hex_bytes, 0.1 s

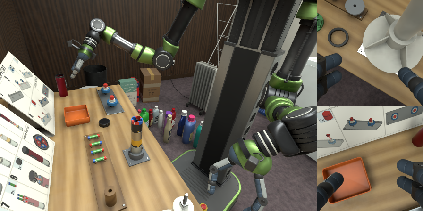R -381 356 833, -52 85 -11, -22 0 98, 66, tips 0 -42 146, 12 41 147, -12 41 147. L 202 403 247, -33 85 -41, -78 0 62, 69, tips 0 44 146, 12 -43 147, -12 -43 147. Base. Camera 573, 4 52 85, 100 -8 0

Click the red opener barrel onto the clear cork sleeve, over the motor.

8848EF88D7DD7F38577A480080080080080080080080080080080080080080080071F800800800800800800800800800800800800
